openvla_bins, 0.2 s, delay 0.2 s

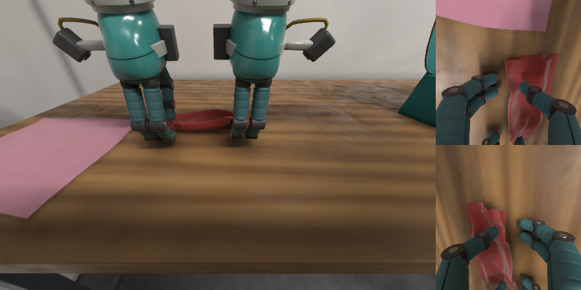R 41 -43 256, -1 62 79, 0 79 -62, 32, tips 0 -25 145, 12 24 146, -12 24 146. L -89 -39 252, 0 63 77, 0 -77 63, 32, tips 0 25 145, 12 -24 146, -12 -24 146. Base. Head 0 35. Camera 940, 0 -82 -57

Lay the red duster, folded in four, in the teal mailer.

128 130 124 119 129 129 64 128 128 128 128 128 128 128 128 128 128 131 123 118 128 128 65 128 128 128 128 128 128 128 128 128 128 128 128 128 128
